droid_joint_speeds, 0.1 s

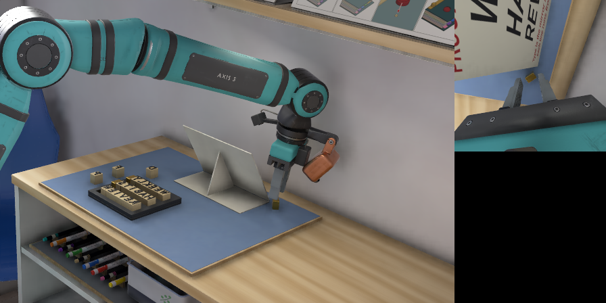R joints 23 23 84 6 79 45, 798 -285 832, -5 13 -99, 94 35 0, 33. Camera -392 -1174 1490, 70 61 -36, 68 -73 7

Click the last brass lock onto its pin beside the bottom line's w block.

[0.00, 0.02, 0.05, 0.01, -0.07, 0.06, 0.70]
